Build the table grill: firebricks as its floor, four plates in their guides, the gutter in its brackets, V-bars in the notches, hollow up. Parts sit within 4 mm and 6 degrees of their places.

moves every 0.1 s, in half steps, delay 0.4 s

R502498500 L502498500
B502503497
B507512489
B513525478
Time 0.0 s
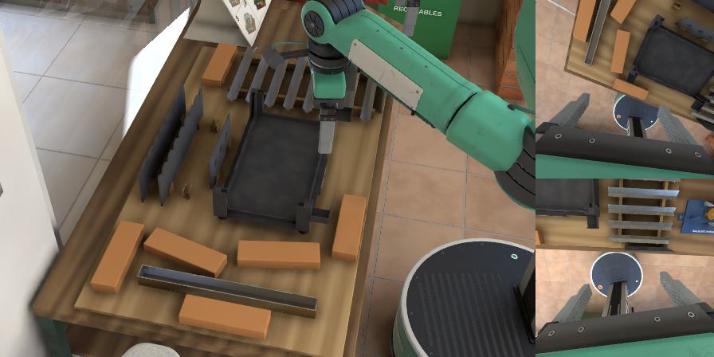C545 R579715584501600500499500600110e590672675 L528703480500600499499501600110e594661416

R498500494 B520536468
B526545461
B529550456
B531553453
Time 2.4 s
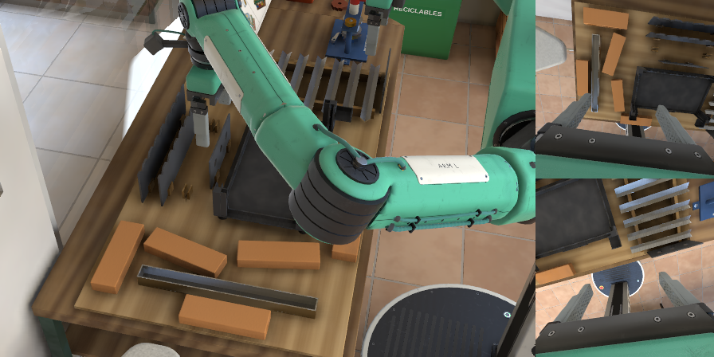C545 R562717565501600500534499594084e597672649 L481705482500600499523501597083e526662402

R491530442499532502500 L462542490501464502500
R489530443500534500500 L462540490501464502500
R489532443500534500500 L464542489500464500500
R489532443498532501500 L462544491500464500500e488514516
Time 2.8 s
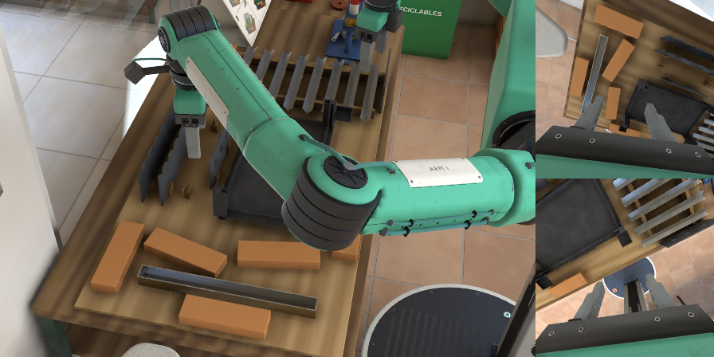C545 R559723553501600500555499584066e586670641 L473715479501600499497501600066e524666403

R491532442498532501500 L462544491501466502500e488512518
R491530442499532502500 L462540491501466502500
R493530442498532501500 L464540489501464502500
R491530442500534500500 L464542489500464500500
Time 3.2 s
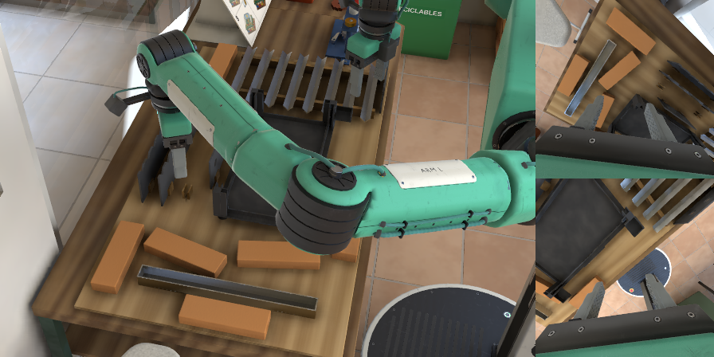C545 R556730540501600500574499567066e575669630 L464725477501600499470501595066e522669405

R489532445500534500500e462502444 L462542491500464500500
R489532445499532502500 L462542491501464502500
R491530444499532502500 L462542491501464502500
R491530444500532500500 L464542491500466500500
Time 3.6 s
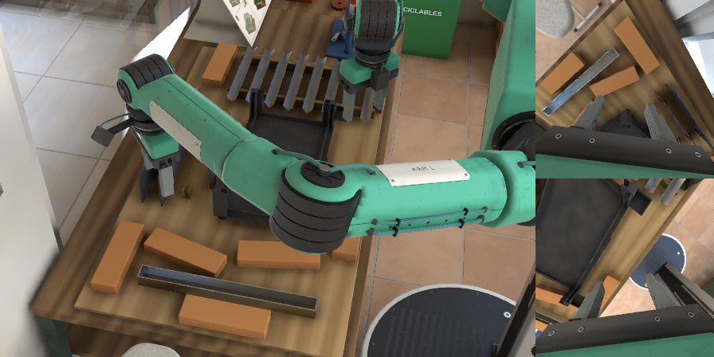C545 R554737527501600500588499547066e565670618 L455734475501600500446501584066e520673408

R491530442500532500500 L465542493500466500500
R491532444498534501500 L464542491501464502500
R491532444498534501500 L464542491499464502500
R489530445499532502500 L462540491499464502500
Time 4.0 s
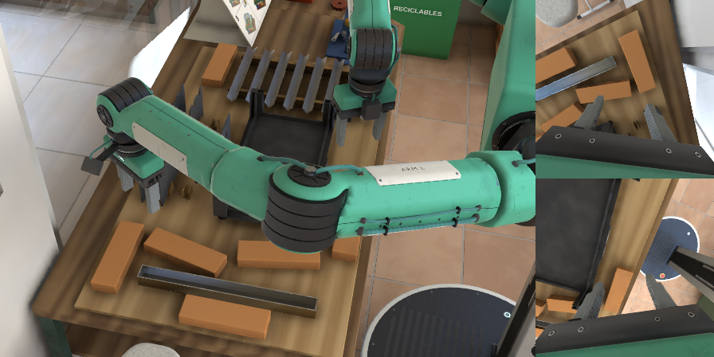C545 R551745515500600500597499524066e557671605 L447744473501600500426501567066e517678412

R490530447501532502500 L462542491500464500500
R492528448500530500500 L465540493500466500500
R494524456498524501500 L471532493501472502500
R496518468498518501500 L480522495501480502500
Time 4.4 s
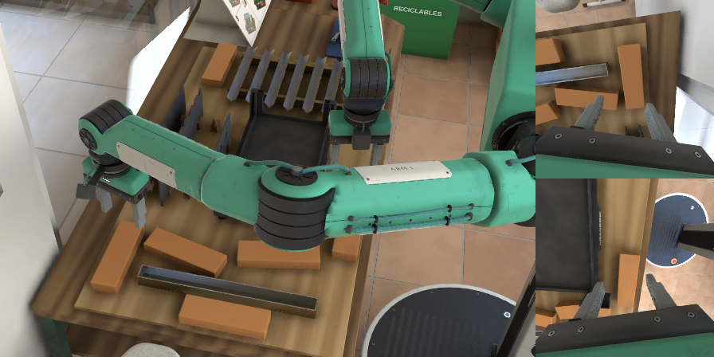C545 R548753501500600500600500495066e552675592 L437755470500600500409500541066e514683418

R500508484500512500500 L491510498501488502500
hold
R502498501499500502500 L504496501498500501500
hold
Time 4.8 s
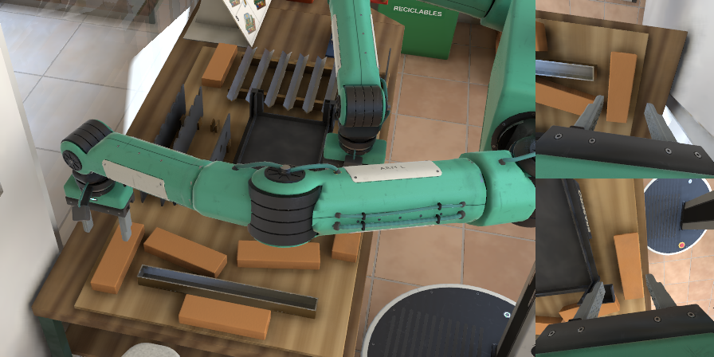C545 R546758493500600500598500480066e549678582 L431762468500600500403500524066e512689424

hold
hold
hold
R504496501e501496502 L504496501
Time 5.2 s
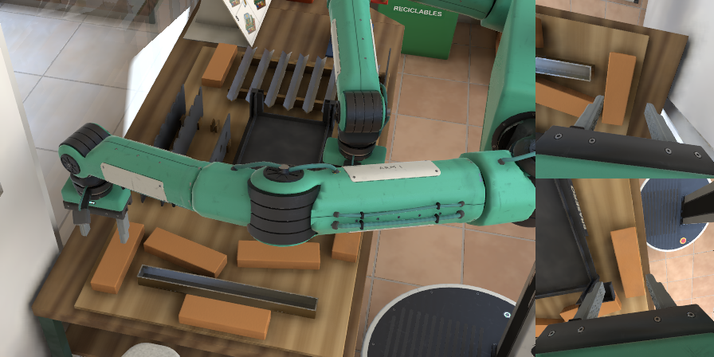C545 R546758492500600500597500478066e548678581 L431762469500600500402500522066e511689424

R505496503e501496502 L506494500
Re501498502
hold
hold
hold
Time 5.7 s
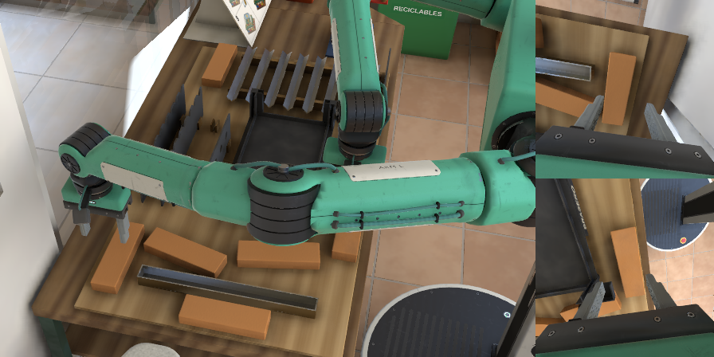C545 R546758492500600500597500478066e549677581 L431762469500600500403500522066e511689424

R508516506
R516536512502498499500
R516554514501498498500
R513560511
R510552508
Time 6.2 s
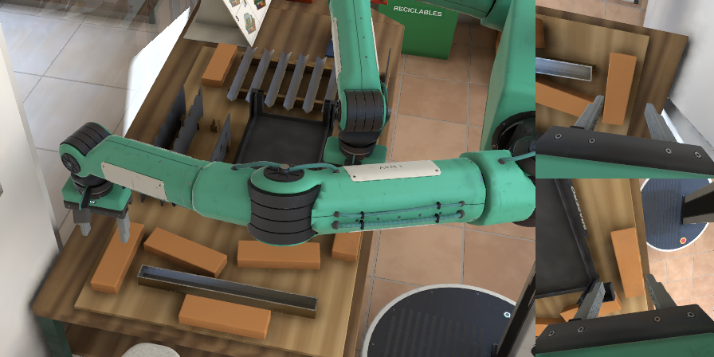C545 R547759492500600500597500478066e549677581 L431762468500600500403500522066e512689424

R507536504
R505528503
R502524501
R502516501
